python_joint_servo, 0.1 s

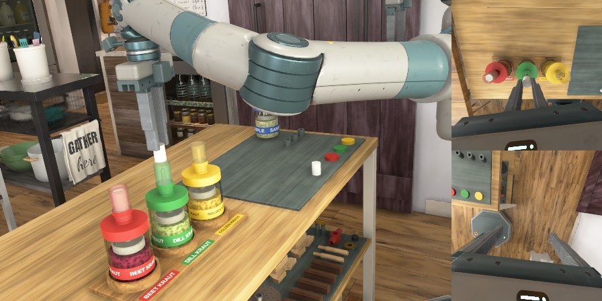R joints 117 86 -81 128 -65 116 -132, 348 -464 278, 0 0 -100, 0 -100 0, 128. L joints 109 68 -91 85 -84 107 -153, 571 551 250, 0 0 -100, 14 -99 0, 22. Torso joints 630. Base. Camera -35 1207 532, 53 -78 -34, -84 -53 -10
right.servo_j([2.034, 1.498, -1.416, 2.229, -1.135, 2.024, -2.306])
right.gripper.move(0.128)
left.servo_j([1.903, 1.180, -1.587, 1.490, -1.464, 1.868, -2.671])
left.gripper.move(0.022)
torso.move(0.630)
base.move(0.000, 0.000, 0.000)

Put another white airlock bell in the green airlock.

left.servo_j([1.899, 1.183, -1.588, 1.494, -1.465, 1.863, -2.671])
left.gripper.move(0.014)
